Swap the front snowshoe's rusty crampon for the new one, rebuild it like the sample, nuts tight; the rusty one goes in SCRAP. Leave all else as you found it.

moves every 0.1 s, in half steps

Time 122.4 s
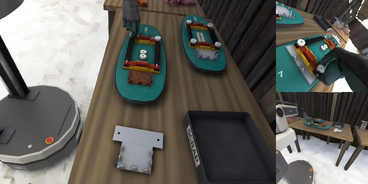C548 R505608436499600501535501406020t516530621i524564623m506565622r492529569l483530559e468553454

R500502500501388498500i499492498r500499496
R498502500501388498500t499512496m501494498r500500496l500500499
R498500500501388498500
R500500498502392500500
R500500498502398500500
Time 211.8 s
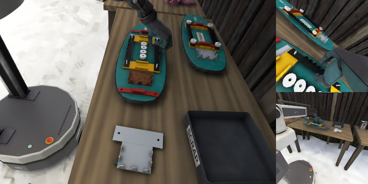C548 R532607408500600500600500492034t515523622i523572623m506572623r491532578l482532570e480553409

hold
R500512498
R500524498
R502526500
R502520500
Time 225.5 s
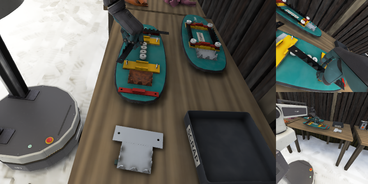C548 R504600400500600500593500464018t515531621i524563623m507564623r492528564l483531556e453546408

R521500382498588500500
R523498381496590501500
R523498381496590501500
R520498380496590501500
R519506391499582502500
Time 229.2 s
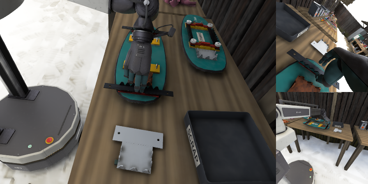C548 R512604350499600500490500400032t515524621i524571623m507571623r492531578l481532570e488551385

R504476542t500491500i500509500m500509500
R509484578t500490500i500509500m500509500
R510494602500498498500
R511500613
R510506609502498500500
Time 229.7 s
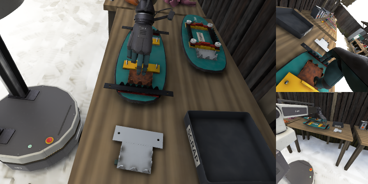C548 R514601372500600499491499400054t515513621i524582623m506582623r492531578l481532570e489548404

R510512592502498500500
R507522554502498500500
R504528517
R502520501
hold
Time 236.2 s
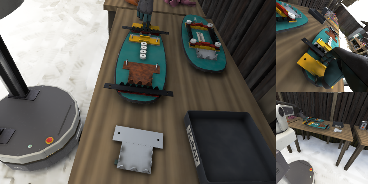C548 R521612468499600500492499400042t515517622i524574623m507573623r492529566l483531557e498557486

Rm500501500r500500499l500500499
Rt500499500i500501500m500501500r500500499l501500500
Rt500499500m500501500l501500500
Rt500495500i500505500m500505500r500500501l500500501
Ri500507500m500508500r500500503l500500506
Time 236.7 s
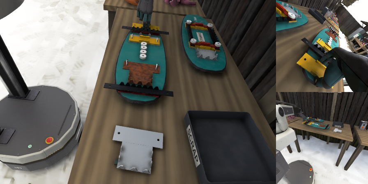C548 R521612468499600500492499400046t515514622i524575623m507576623r492528565l483531556e498557486

Rt500497500r499502509l500499507
Rt500501500m500503500l499501507
Ri500502500r499501506l499501505
R500498500r500501505l499502507
R500494500l500501506
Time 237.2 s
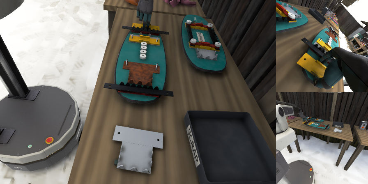C548 R521612468499600500492499400054t515513622i524582623m507582623r492530577l482532568e498557486

R500486498r500501502
R501480498
R501476498
R501482498
R500492498
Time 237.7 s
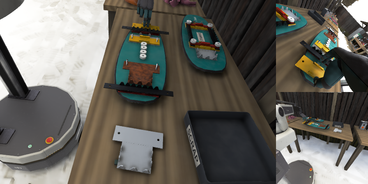C548 R521607468499600500492499400054t515513622i524582623m507582623r491531578l482532570e498553486

hold
hold
hold
R501482498t500496500i500503500m500504500
R500466490500496500500t500493500i500507500m500507500
R496470450500480500500t500490500i500509499m500510500
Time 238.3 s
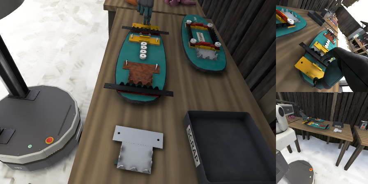C548 R521603468499600499493499400061t515510622i524586623m507585623r491531578l482532570e497550486

R494480407500462500500t500489500i500510499m500511500
R490490383500450500500t500489500i500510498m500511500
R489498371500444500500t500489500i500510498m500511500
R490502367500442500500t500490500i500509498m500509500
R490500367500442498500
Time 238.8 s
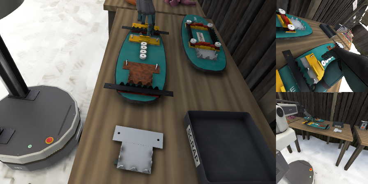C548 R519601437499600500538500408093t515493622i524601620m507602623r491531578l482532570e482547455

R488500367500442498500
R489502367500444498500
R490502367500444498500
R490500367500442500500
R490500367500442500500
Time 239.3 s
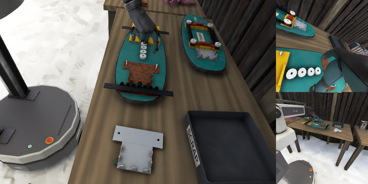C548 R517601405499600500577501437093t515490622i524604619m507605623r491531578l482532570e468547416

R490500367501444498500
R490506375501448498500
R492512391500452498500
R497524435498470499500
R499534478
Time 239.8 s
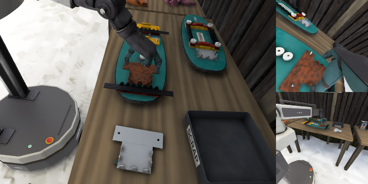C548 R514604371500600501598500481093t515490622i524604619m507605623r491531578l482532570e463550382

R501524498
R502506500500500500500
hold
hold
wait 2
R502502501
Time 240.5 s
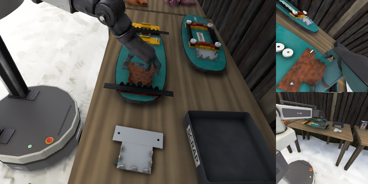C548 R514606371500600500598500482093t515490622i524604619m507605623r491531578l482532570e463552381

hold
hold
R500500500
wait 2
R500512500
R500524500
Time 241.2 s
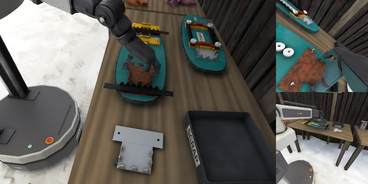C548 R514608371500600500598500482093t515490622i524604619m507605623r491531578l482532570e463553381

R500526500
R502520500
R501512498
hold
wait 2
Rt500504500i500497501m500497500
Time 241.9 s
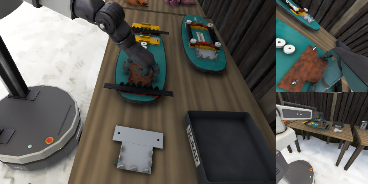C548 R514612371500600500598500482093t515490622i524604619m507605623r491531578l482532570e463557381

Rt500505500i500496502m500495500
hold
Rt500504500i500496501m500496500
Rt500504500i500496501m500496500
Ri500501500m500496500
Rt501500500i500503499m499500500
Rt500514501i499496501m499494500r500500498l500500499
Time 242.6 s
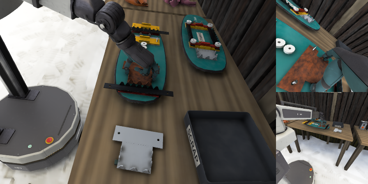C548 R514612371500600500598500482089t515496622i524601620m506599623r491531578l482532570e463557381

Rt501529500i499488503m500486500r500499496l501499497
Rt502539497i499483503m500479499r500499496l502499496
R502496500r500499496l502499496
R502488500t503539495i499480503m498481499r500499496l502500496
R502478500500502502500t504539495i499479503m498485499r500499496l501499496
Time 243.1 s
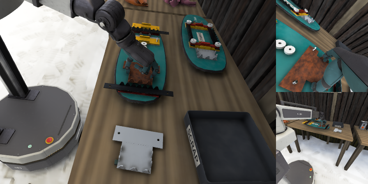C548 R514610372500600500598500482081t514500623i524599620m508592623r492530573l484531564e463556381

R501466498r500499496l501499496
R501462498r500499496l500500497
R501466498t505538495r500499496l500500498
R501476498m497484499r500499496l500500498
Rr500499496l500500498
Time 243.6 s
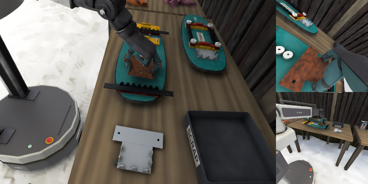C548 R514602371499600500598501482080t515500623i523599620m507592623r492528568l483530559e463549381

hold
hold
R501484498t502538495m499485499r500500497l500501499
R508472490
R532476463502496500500
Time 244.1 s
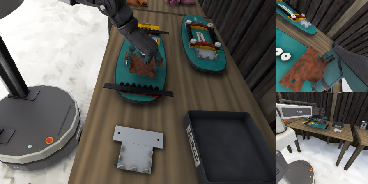C548 R515599370499600500598501481080t516500623i523599620m506592623r492528565l483531556e464546381

R558486435502490500500
R574496416503490497500
R579500409503490497500
R580500407502488500500
R580498407501488498500
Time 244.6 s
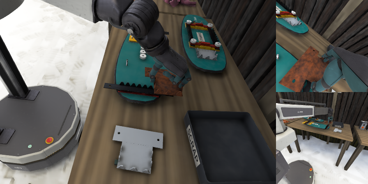C548 R536598346500600503600501493080t516500623i523599620m506592623r492528564l483531556e484545357

R575498412503490497500t501538495i501479504r500501498l501500501
R568498422501492498500
R550498443501494498500
R531498466
R513498485
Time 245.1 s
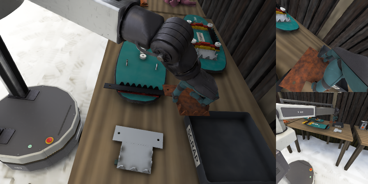C548 R550598330501600505600499498080t514500623i524599621m507591623r492529564l483531556e500546337

hold
hold
hold
hold
Rt504539495i499480503 B503498500
B512491500
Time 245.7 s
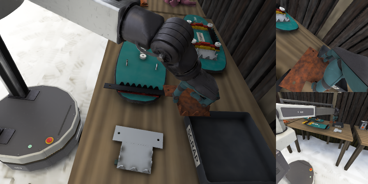C548 R550598330501600505600499498080t514500623i524599621m507591623r492529564l483531556e501546337

B523482500
B534474500
B541469500
B543466501
B542467501
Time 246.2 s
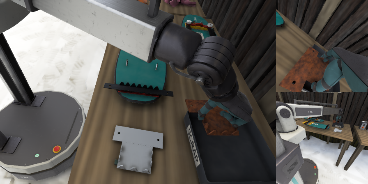C548 R566598316501600505600499498080t514500623i524599621m507591623r492529564l483531556e519546321

Rt505539495 B537471500
B529478500
B518486500
hold
hold
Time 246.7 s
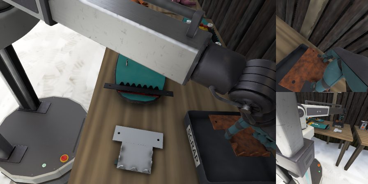C548 R581599303501600505600499498080t515500623i524599621m507591623r492529564l483531556e531546310

hold
hold
hold
hold
hold
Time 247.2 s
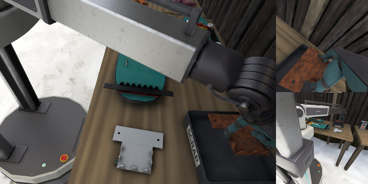C548 R581598303501600505600499498080t515500623i524599621m507591623r492529564l483531556e531546310

R500504498
R499510494
R499508494
hold
hold
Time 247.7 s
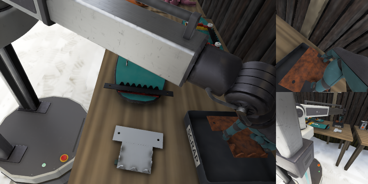C548 R580600302501600505600499498080t515500623i524599621m507591623r492529564l483531556e531547309

R501516504500498500500
R503534505
R502554501501500498500
R500566500
R500564500500500500500
